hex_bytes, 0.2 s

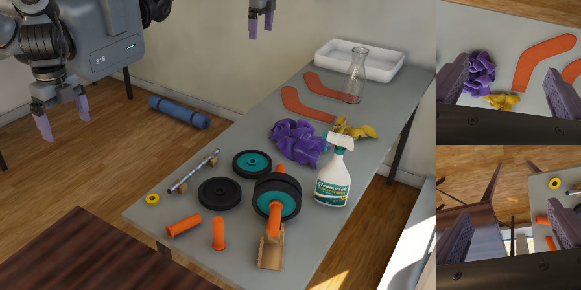R -372 497 772, 0 100 0, 59 0 81, 94. L 141 495 1363, 0 100 0, 59 0 81, 94. Base. Camera 826, -2 59 81, 100 3 0

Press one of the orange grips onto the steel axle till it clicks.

80080080080080080000080980B8008288017E40007FF7FB800
